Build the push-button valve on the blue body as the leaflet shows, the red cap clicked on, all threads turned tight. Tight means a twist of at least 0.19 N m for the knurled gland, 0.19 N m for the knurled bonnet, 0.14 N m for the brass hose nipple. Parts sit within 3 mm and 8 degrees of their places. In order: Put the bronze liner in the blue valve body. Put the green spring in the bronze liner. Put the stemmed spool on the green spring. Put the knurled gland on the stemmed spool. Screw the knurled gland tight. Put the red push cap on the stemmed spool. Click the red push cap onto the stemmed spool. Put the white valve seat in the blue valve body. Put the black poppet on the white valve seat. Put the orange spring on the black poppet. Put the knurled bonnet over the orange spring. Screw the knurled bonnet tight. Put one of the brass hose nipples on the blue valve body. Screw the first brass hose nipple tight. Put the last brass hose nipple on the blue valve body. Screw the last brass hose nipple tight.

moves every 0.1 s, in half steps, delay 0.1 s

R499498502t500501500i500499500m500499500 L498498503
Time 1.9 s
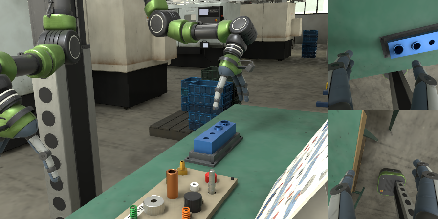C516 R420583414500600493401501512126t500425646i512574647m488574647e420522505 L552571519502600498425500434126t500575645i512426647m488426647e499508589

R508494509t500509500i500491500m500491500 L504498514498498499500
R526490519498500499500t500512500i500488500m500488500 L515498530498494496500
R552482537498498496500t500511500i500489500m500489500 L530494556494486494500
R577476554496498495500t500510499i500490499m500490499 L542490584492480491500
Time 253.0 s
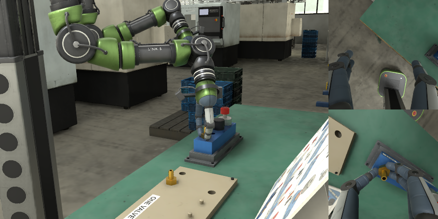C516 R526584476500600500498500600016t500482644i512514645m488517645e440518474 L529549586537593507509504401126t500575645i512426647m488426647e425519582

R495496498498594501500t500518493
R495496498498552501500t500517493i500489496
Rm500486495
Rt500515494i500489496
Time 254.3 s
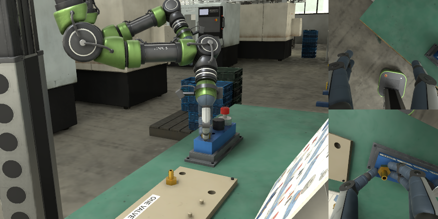C516 R526583476499600500490500600024t500479644i512519646m488521646e441517475 L529549586537593507509504401126t500575645i512426647m488426647e425519582

R500500500500370500500t500501500
R500500500502372499500t500499500i500503500
R500500500502372499500i500504500m500501500
R500498500501376497500t500498500
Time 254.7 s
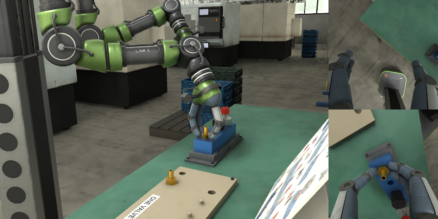C516 R527584476498600500423499563027t500477645i512521646m488522646e429519472 L529549586537593507509504401126t500575645i512426647m488426647e425519582

R498498501501378497500
R500498500501406496500
R502496499501446496500t500499501
R500498500499480498500
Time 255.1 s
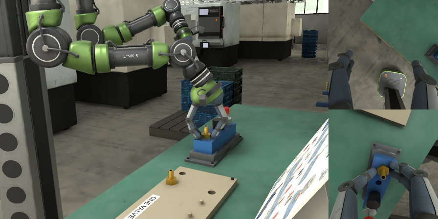C516 R527583476500600500400500509029t500476645i512523646m488522646e424519471 L529549586537593507509504401126t500575645i512426647m488426647e425519582

Rm500501501
hold
Rm500500501
Rt500505500i500496501m500495500
hold
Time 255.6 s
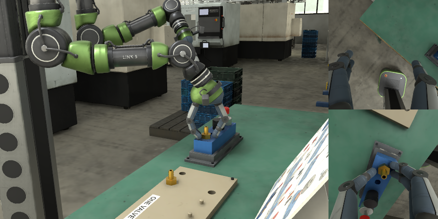C516 R527583476500600499400500507029t500476645i512522646m488522647e424519471 L529549586537593507509504401126t500575645i512426647m488426647e425519582

R497500499500502500500
R497500499500506500500t500504499i500497499m500496499
R497500499500530500500t500509497i500493498m500492498
R497500499500566500500t500511496i500492497m500490497
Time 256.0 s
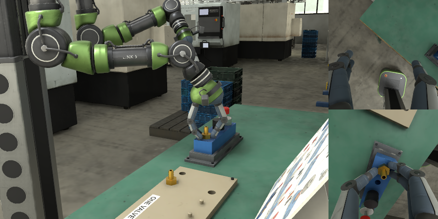C516 R527584476500600500401500513020t500481645i512518646m488518647e424519471 L529549586537593507509504401126t500575645i512426647m488426647e425519582

R497498497500600500500t500509497i500494498m500492497
R497498497500618500500
R497498497497626499500t500508498i500498499m500494498
R495498498497630499500t500507498
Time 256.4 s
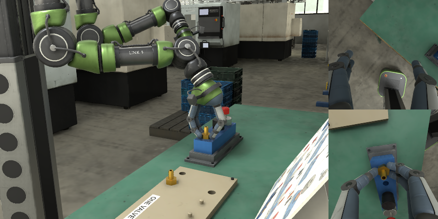C516 R527584476499600500429499570018t500482645i512516646m488518646e430519472 L529549586537593507509504401126t500575645i512426647m488426647e425519582

R495498498497630499500i500498500
R495498498499630498500t500506498i500498500
R496498499500630500500m500494499
R496498499500630500500t500505499i500498500
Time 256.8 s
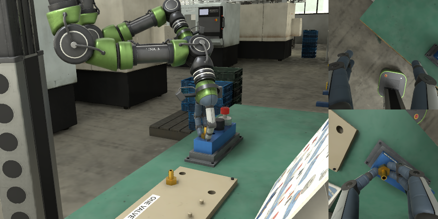C516 R527584476501600500500500600019t500482645i512517646m488518647e442517475 L529549586537593507509504401126t500575645i512426647m488426647e425519582

R496498499499610503500t500504499i500499500m500495499
R495498498499568503500t500503499
Rt500502500i500500499m500496499
Rt500501500
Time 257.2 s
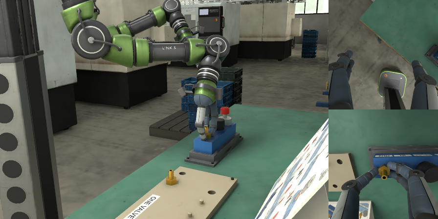C516 R526583476500600500547500588019t500482645i512518647m488519647e450515476 L529549586537593507509504401126t500575645i512426647m488426647e425519582

Ri500501500m500496499
Rt500500499
R497500499500498500500t500500499m500498499
R497500499500494500500t500500501i500499500m500499500
R497500499500472500500t500499501i500501500m500501500
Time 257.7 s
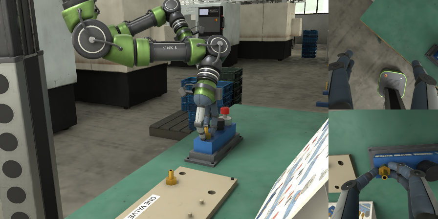C516 R526583476500600499547501588021t500481645i512519647m488520647e450515476 L529549586537593507509504401126t500575645i512426647m488426647e425519582

R497500499500434500500t500497501i500502500m500503500
R498500501500398500500t500496500i500504500m500504500
R500500500500378500500t500495499m500505500
R500500500500370500500m500505500
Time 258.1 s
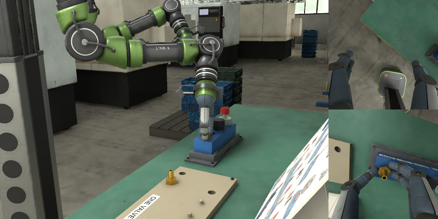C516 R526584476500600500509500600026t500479646i512521647m488522647e445516475 L529549586537593507509504401126t500575645i512426647m488426647e425519582

R500500500500368500500
R500500500500368500500t500499500m500504500
R500498500502370499500m500503501
R500498500501372497500m500503501
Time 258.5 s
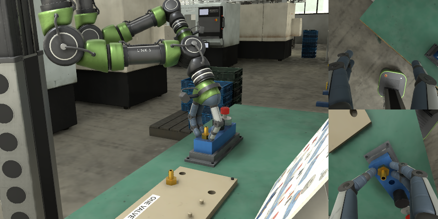C516 R526584476498600500428499570031t500476645i512523647m488526647e430519472 L529549586537593507509504401126t500575645i512426647m488426647e425519582

R501498502501376497500
R503498501501392496500m500500501
R503498501501430496500t500501501m500499500
Rm500498500
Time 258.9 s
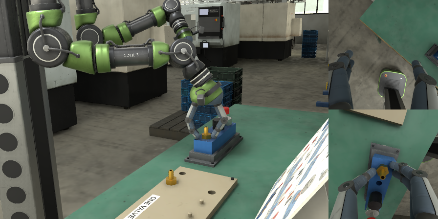C516 R527583476500600499401500512032t500476645i512523647m488528648e424519471 L529549586537593507509504401126t500575645i512426647m488426647e425519582

Rt500499500m500497499
R499500498500498500500t500499500m500496499
Rm500495499
hold
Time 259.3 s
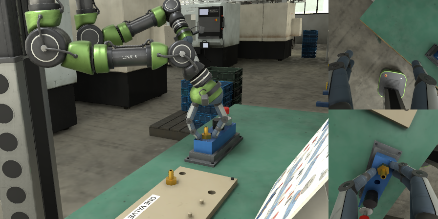C516 R527584476500600499400500507033t500476646i512523647m488528648e424519471 L529549586537593507509504401126t500575645i512426647m488426647e425519582

Rm500494499
Rt500505500i500495500m500496499
Rm500497499
R499498496500502500500t500506500
R499498496500504500500t500507497i500496498m500490497
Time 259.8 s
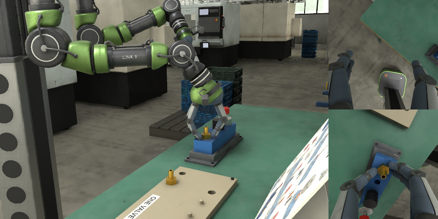C516 R527583476500600499400500507028t500479646i512519647m488528648e424519471 L529549586537593507509504401126t500575645i512426647m488426647e425519582

R499498496500518500500t500517492i500487495m500481494
R499500498500552500500t500526486i500480491m500473490
R499498498500588500500t500526486i500481492m500472490
R497498499499612498500t500526486m500470489
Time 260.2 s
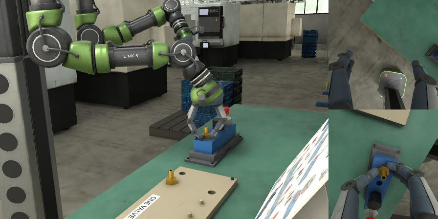C516 R527584476499600500405499532021t500483644i512514644m488528647e425519471 L529549586537593507509504401126t500575645i512426647m488426647e425519582

R497496499497620499500t500525487i500485494
R498498501500500500500i500489496m500468488
Ri500493498m500469489
Ri500496498
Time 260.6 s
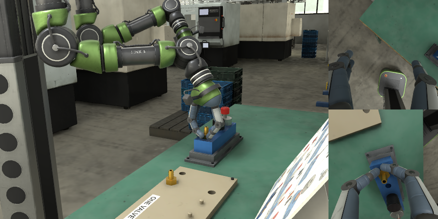C516 R526584474497600501416497555013t500485643i512501640m488529647e428519471 L529549585537593507509504401126t500575645i512426647m488426647e425519582

hold
hold
R499498509499498496500t500521489i500499499m500471490
R500496513498496494500t500511496m500485497
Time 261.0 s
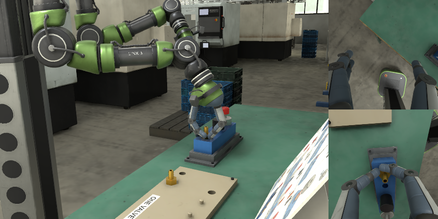C516 R526584475497600501413497549012t500485643i512500639m488530647e427519471 L529549586537593507509504401126t500575645i512426647m488426647e425519582

R504494518497486491500t500499500i500501500m500501500
R505494520497454492500t500499500i500502501m500502500
R504494518498420494500t500498499i500504501m500503500
R503494516501422496500t500500499
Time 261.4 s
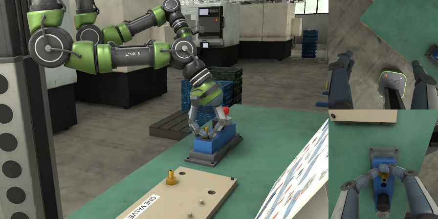C516 R527584475500600499404500528016t500482643i512498638m488531648e424519471 L529548585537593508509504401126t500575645i512426647m488426647e425519582

R503496516501452496500m500501500
Ri500505502m500497500
Rm500495500
R499498515502498499500i500505503m500494500
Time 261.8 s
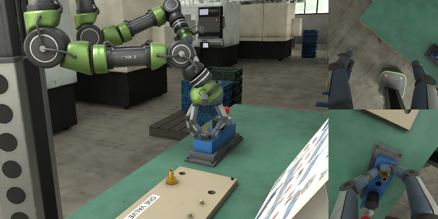C516 R527583475502600498400502508018t500482643i512501638m488533648e423519471 L529549585537593508509504401126t500575645i512426647m488426647e426519582

Rm500493500
Ri500506503m500492499
Rt500496502i500515508m500492498
R498498520t500507499i500507506m500485496
R499498522502500499500t500518493i500499502m500476492
R497500522502502499500t500525488i500494499m500470490
R497502522503506501500t500520490m500483494
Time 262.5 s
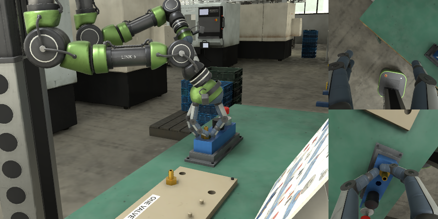C516 R527583475502600498400502507008t500486642i512501640m488521645e423519471 L529548585537593508509504401126t500575645i512426647m488426647e426519582

R494502521504532501500t500519491i500492498m500483494
R494504521504568501500t500514495i500493498m500485495
R494504521504598501500t500511496i500495499m500487496
R496506520504618499500t500510497i500497500m500488497
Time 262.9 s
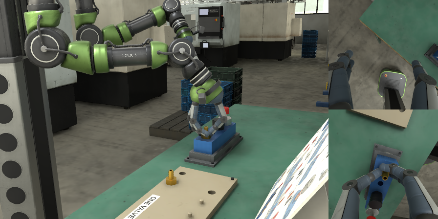C516 R527583475501600498405502531004t500489641i512500641m488520645e425519471 L529548585537593508509504401126t500575645i512426647m488426647e426519582

R498506520504626499500t500508498i500499500m500491498
R500506519504630499500t500506499i500501501m500493498
R502506518504630499500t500504500i500503502m500495499
R503506516504630499500t500502501i500505502m500497499
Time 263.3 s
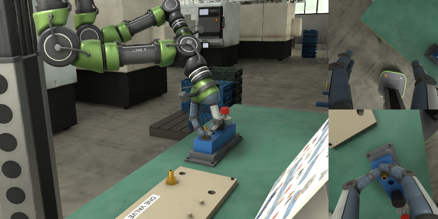C516 R526582475501600498452502588004t500488642i512499642m488519646e435518474 L529548586537593508509504401126t500575645i512426647m488426647e426519582

R505506515504630499500t500500502i500507503m500499500
R506508513504630499500i500508503m500501500
R506508511504610499500t500499502i500508504
R506508506502568499500t500499502i500516504m500502501
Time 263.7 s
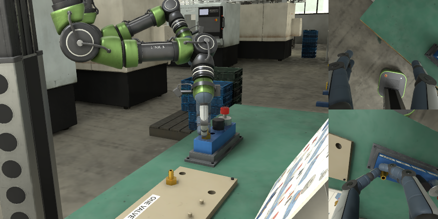C516 R525582477502600498528501596007t500486643i512500642m488519646e448516476 L529548586537593507509504401126t500575645i512426647m488426647e425519582

Rt500498502
Rm500502501
Ri500510503
Rt500497501i500507502m500497500
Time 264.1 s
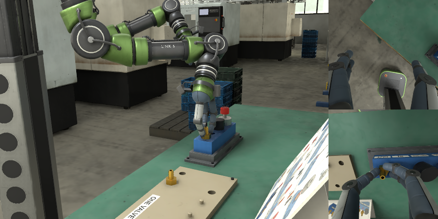C516 R526582477501600498547501588016t500484644i512513645m488521646e450515476 L529549586537593507509504401126t500575645i512426647m488426647e426519582

R499500498500500500500
Rt500497502
Ri500501500m500498500
hold
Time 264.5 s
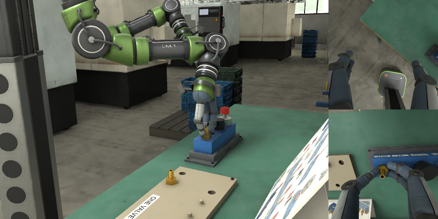C516 R526582477501600497547502588018t500482645i512517647m488518646e450515476 L529549586537593507509504401126t500575645i512426647m488426647e426519582

Rt500498501
Rt500498501
R497498499500500500500
hold
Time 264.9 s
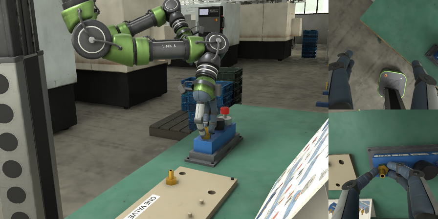C516 R526582477501600498547502588019t500481646i512517647m488517646e450515476 L529549586537593507509504401126t500575645i512426647m488426647e425519582

hold
Rt500501500
Rt500501499
R498502501t500496499i500506500m500506500
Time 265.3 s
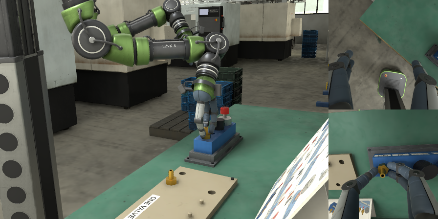C516 R526581477501600497547502588020t500480646i512517647m488517646e450515476 L529549586537593507509504401126t500575645i512426647m488426647e425519582

R498508501502496499500t500494499
R498514501504480499500
R498512501504442499500t500498500
R500506500502404499500
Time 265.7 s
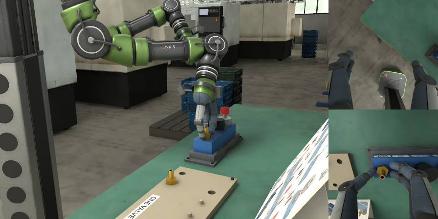C516 R526583477501600499536500593031t500475645i512523647m488523646e448516476 L529549586537593507509504401126t500575645i512426647m488426647e425519582

R500500500498380501500
R500498500498372501500
R500498500498372501500
R500498500497372499500
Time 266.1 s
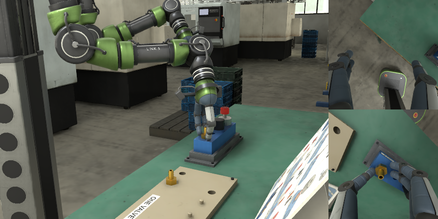C516 R527583477500600500463500593031t500475646i512523647m488523646e436518474 L529549586537593507509504401126t500575645i512426647m488426647e425519582

R500498500497372499500
R501498502497372499500
R499498503499378498500
R500498500499388498500
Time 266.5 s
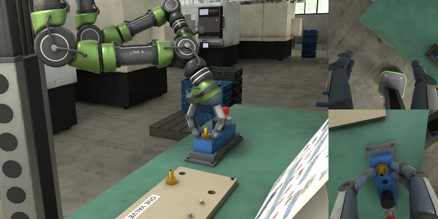C516 R527583478500600499409500541031t500475646i512523647m488523646e426519471 L529549586537593507509504401126t500575645i512426647m488426647e425519582

R499498498499422498500
R501498497
R499500498499486498500
hold
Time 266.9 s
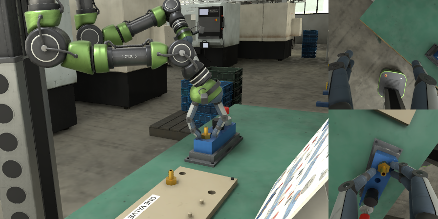C516 R527583478501600499400501507031t500475646i512523647m488523646e423519471 L529549586537593507509504401126t500575645i512426647m488426647e425519582

R498500501
Rt500504500i500497500m500497500
R497500497500502500500t500505500i500495500m500495500
R497500492t500505500
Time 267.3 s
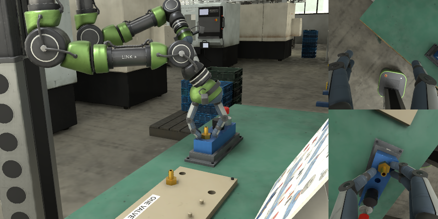C516 R527583478502600499400502507027t500478646i512522647m488521646e423519471 L529549586537593507509504401126t500575645i512426647m488426647e425519582

R497500492500504500500t500502500i500499500m500499500
R498498494500510500500t500506497i500495498m500496498
R497498497502540499500t500514494i500490496m500491496
R497500499502574499500t500511495i500492497m500493497
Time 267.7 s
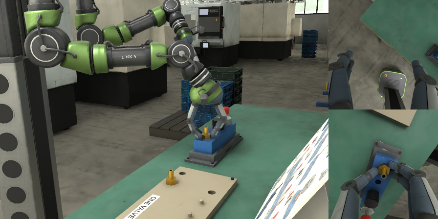C516 R527584477501600499401502515020t500482644i512518646m488518646e423519471 L529549586537593507509504401126t500575645i512426647m488426647e425519582

R496498499502602499500t500513495i500491497m500491497
R495498498500618500500t500516493i500489496m500488496
R495498498500626500500t500519491i500487495m500486495
R495498498500630500500t500522489i500485494m500484494
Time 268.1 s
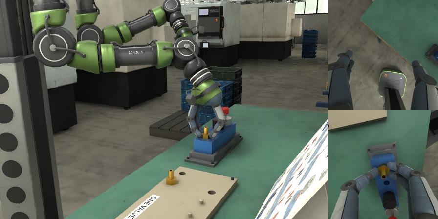C516 R527584476501600500431501572017t500482644i512517645m488517645e430519472 L529549586537593507509504401126t500575645i512426647m488426647e425519582

R494496500499632498500t500524488i500483494m500482493
R494496500500632500500t500525487i500482493m500481492
R494496500500630500500m500480492
R492496501500630500500
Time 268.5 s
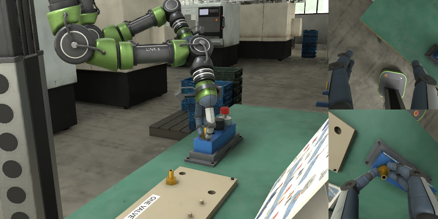C516 R527584476502600500503500600016t500483643i512516645m488517645e442517475 L529549586537593507509504401126t500575645i512426647m488426647e425519582

R492496503500602500500
R494496502501560502500
hold
hold
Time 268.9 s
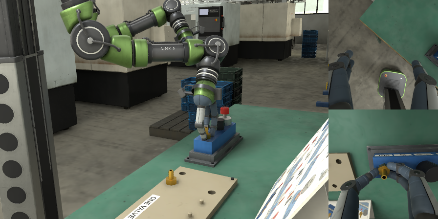C516 R527584476502600499547500588016t500483643i512516645m488517645e449515476 L529549586537593507509504401126t500575645i512426647m488426647e425519582

R494496502
R498498501500500500500
hold
hold
hold
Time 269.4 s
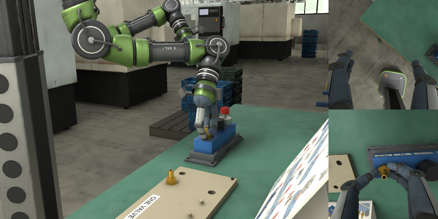C516 R527584476502600499548500588016t500483643i512516645m488517645e450515476 L529549586537593507509504401126t500575645i512426647m488426647e425519582

hold
R498498501
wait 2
Rt500525488m500479491
Rt500517493i500488496m500486495
R496496501500496500500t500504499i500497499m500497499
R494496502500480500500t500499500i500501500m500501500
R496496501498442501500t500498500i500502500m500502500
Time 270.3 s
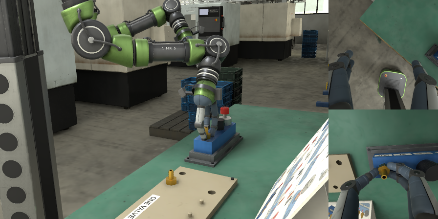C516 R527584476502600500546500589018t500482644i512517645m488518646e449515476 L529549586537593507509504401126t500575645i512426647m488426647e425519582

R496498501498404501500i500502500m500502500
R500498500498380501500t500499499
R500498500498372501500
R503498501498372501500t500501499
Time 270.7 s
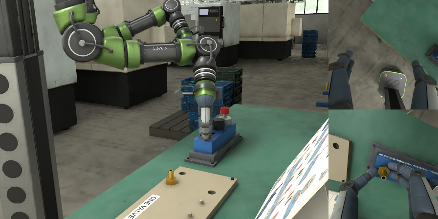C516 R526584476501600500502500600023t500479644i512519646m488519646e442517475 L529549586537593507509504401126t500575645i512426647m488426647e425519582

R500498500497372499500
R500500500497372499500
R498498501499372498500t500502500
R498498501499378498500
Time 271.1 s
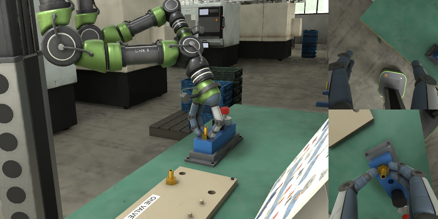C516 R527584476500600499424501565024t500479643i512519646m488520646e427519472 L529549586537593507509504401126t500575645i512426647m488426647e425519582

R499498503499388498500
R500498500499422498500
R500498500499458498500
hold
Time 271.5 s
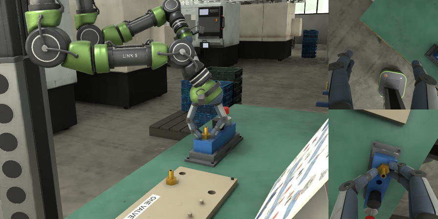C516 R527583477501600499401501513023t500480644i512520646m488520646e423519471 L529549586537593507509504401126t500575645i512426647m488426647e425519582

Rt500500499
Rt500499500
Rt500499502i500502501m500499501
R497500499m500497501
R499500496500502500500t500501502
R499500496500504500500t500503501m500497500
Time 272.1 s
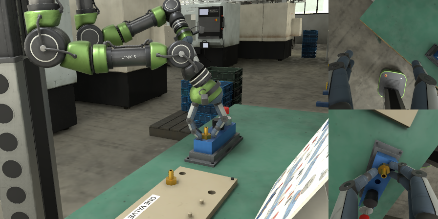C516 R527583477502600499400502507024t500479645i512522647m488519647e423519471 L529549586537593507509504401126t500575645i512426647m488426647e425519582

R497500497500510500500t500508497i500492498m500493498
R497500497500540500500t500518492i500484495m500485494
R497500497502574499500t500521489i500481493m500482492
R497498497502602499500t500518491i500487495m500485494
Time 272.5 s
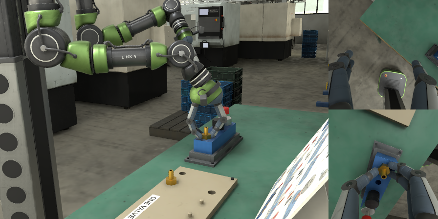C516 R527584476501600499402501520017t500483644i512518646m488516646e424519471 L529549586537593507509504401126t500575645i512426647m488426647e425519582

R497498497501612497500t500517492m500487495
R497498497499614498500t500520490i500484494m500484493
R497496497499612498500
R497496497500590500500t500518492i500486495m500486494
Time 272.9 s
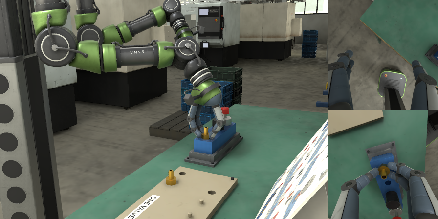C516 R527584476501600500435501576016t500483644i512518645m488516645e432519473 L529549586537593507509504401126t500575645i512426647m488426647e425519582

R497496497500564500500t500517493i500487496m500487495
R495496498500544500500t500519491i500485494m500484493
R495496498500536500500t500522489i500482493m500482492
R495496498500536500500t500524488i500480492m500479491
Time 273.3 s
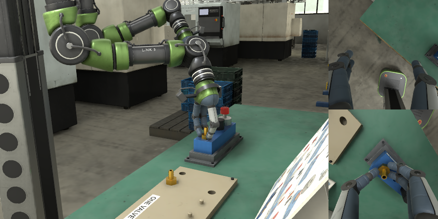C516 R527584476501600499471501596016t500483644i512518646m488516646e437518474 L529549586537593507509504401126t500575645i512426647m488426647e425519582

R495496498500534500500
R495496498500534500500
R496496499500534500500
R496496499500534500500
